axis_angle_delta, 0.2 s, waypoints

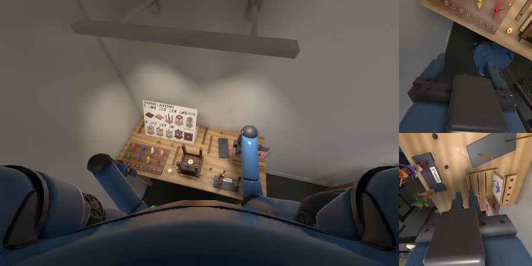R 446 -239 198, -1 1 -100, 97 -22 -1, 18. L 292 396 254, 9 8 -99, 0 -100 -8, 94. Base. Camera 99 0 965, 54 0 -84, 0 -100 0

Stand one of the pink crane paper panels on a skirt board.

right position: 1.3 -5.3 -0.8; rotation: -0.79 -0.50 0.36 0.6
left position: 0.0 0.0 0.0
base: 0.0 0.0 0.0
